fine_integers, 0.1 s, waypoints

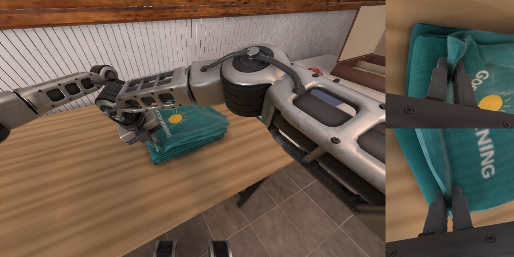R 420 134 887, 17 -22 -96, 41 -87 27, 8. L 595 218 887, 26 -32 -91, 37 -84 40, 8. Base. Head 0 45. Camera 121 -1 1256, 71 0 -71, 0 -100 0
41960,13433,88698,28085,6371,1759,793,59523,21754,88732,26856,5991,2647,824,0,0,0,7,7853

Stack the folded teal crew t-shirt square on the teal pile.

41766,13935,88372,28557,6460,1421,660,59265,22371,88345,26847,6041,2455,648,-6,5,0,7,7980
